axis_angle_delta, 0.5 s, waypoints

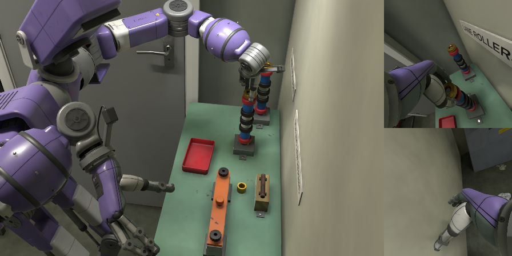R 398 -377 1257, 85 7 -53, -7 -97 -25, 96, tips 15 -12 123, 21 106 124, 4 106 125, -13 107 122. L 545 343 1031, 0 -1 -100, 13 -99 1, 41, tips 15 -18 125, 24 -74 126, 6 -74 126, -10 -41 66. Base. Camera 519 -823 1852, -11 75 -65, 99 15 0

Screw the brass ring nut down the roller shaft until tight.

right position: -0.1 0.0 0.1; rotation: -0.23 -0.97 0.01 0.2
left position: -0.1 0.1 0.1; rotation: 0.05 0.42 0.91 0.5; gripper: 2.1; thumb: 0.3 -3.1 -0.9; index: -0.2 1.6 -0.4; middle: -0.1 1.6 -0.6; ring: 0.0 0.0 -0.3
base: 0.0 0.0 0.0
